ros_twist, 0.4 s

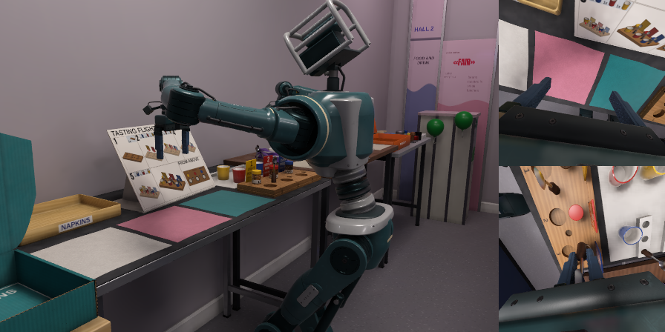R 365 -337 1029, 0 0 -100, 100 -7 0, 19. L 452 268 1043, 0 0 -100, 0 -100 0, 110. Base. Camera -446 1303 1263, 50 -84 -19, -86 -51 0

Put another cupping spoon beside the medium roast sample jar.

right_twist: {linear: {x: -0.094, y: 0.038, z: -0.043}, angular: {x: 0.01, y: 0.00, z: -0.01}}
right_gripper: {position: 0.014}
left_twist: {linear: {x: 0.000, y: 0.000, z: 0.000}, angular: {x: 0.00, y: 0.00, z: 0.00}}
left_gripper: {position: 0.110}
cmd_vel: {linear: {x: 0.000, y: 0.000}, angular: {z: 0.000}}
